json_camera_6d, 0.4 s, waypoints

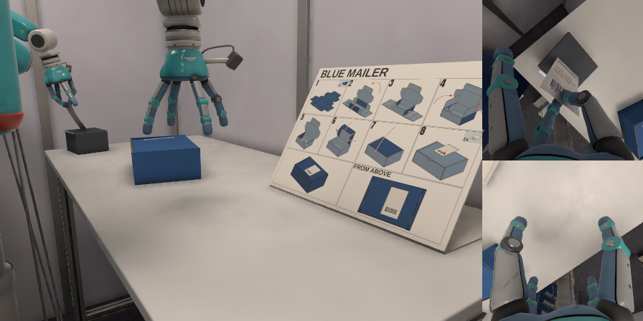R -94 -64 667, 2 98 22, -84 14 -53, 126, tips 0 -72 123, 73 0 123, 0 73 123, -73 0 123. L -594 -194 1302, 20 91 36, 74 -39 55, 0, tips 0 4 122, 88 0 115, 0 -5 123, -88 0 116. Base. Camera 244, -2 -98 -21
{"right": {"position": [-0.094, -0.064, 0.667], "rotation": [0.548, 0.173, -0.818, -0.836, 0.139, -0.531], "gripper": 0.126, "thumb": [0.000, -0.072, 0.123], "index": [0.073, 0.000, 0.123], "middle": [0.000, 0.073, 0.123], "ring": [-0.073, 0.000, 0.123]}, "left": {"position": [-0.594, -0.194, 1.302], "rotation": [-0.645, -0.154, 0.748, 0.736, -0.387, 0.555], "gripper": 0.000, "thumb": [0.000, 0.004, 0.122], "index": [0.088, 0.000, 0.115], "middle": [0.000, -0.005, 0.123], "ring": [-0.088, 0.000, 0.116]}, "base": [0.000, 0.000, 0.000]}

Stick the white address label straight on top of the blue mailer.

{"right": {"position": [-0.094, -0.064, 0.667], "rotation": [0.548, 0.173, -0.818, -0.836, 0.139, -0.531], "gripper": 0.126, "thumb": [0.000, -0.072, 0.123], "index": [0.072, 0.000, 0.123], "middle": [0.000, 0.072, 0.123], "ring": [-0.073, 0.000, 0.123]}, "left": {"position": [-0.596, -0.237, 1.291], "rotation": [-0.645, -0.154, 0.749, 0.737, -0.386, 0.555], "gripper": 0.000, "thumb": [0.000, -0.006, 0.116], "index": [0.077, 0.000, 0.121], "middle": [0.000, 0.010, 0.113], "ring": [-0.085, 0.000, 0.118]}, "base": [0.000, 0.000, 0.000]}
